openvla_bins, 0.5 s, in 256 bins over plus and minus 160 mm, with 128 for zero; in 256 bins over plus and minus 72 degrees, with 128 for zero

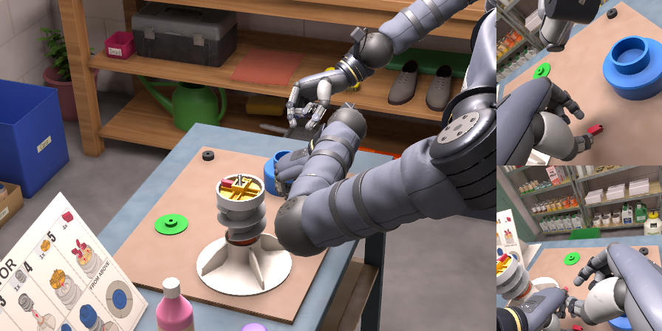R 108 -85 1667, -28 90 -32, -93 -17 32, 7, tips 15 31 124, 15 63 125, 7 43 74, -10 40 66, -21 39 60. L 99 62 1688, 5 80 60, 95 14 -28, 12, tips 15 -28 125, 15 -66 126, 6 -44 74, -10 -40 66, -22 -39 59. Base. Camera 1040, -4 -84 -54

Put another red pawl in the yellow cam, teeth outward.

128 128 128 128 128 128 21 128 128 128 128 128 128 128 128 128 128 128 128 128 128 128 129 143 138 128 128 128 32 128 128 128 128 128 128 128 128 128 128 128 128 128 128 128 128 128 128
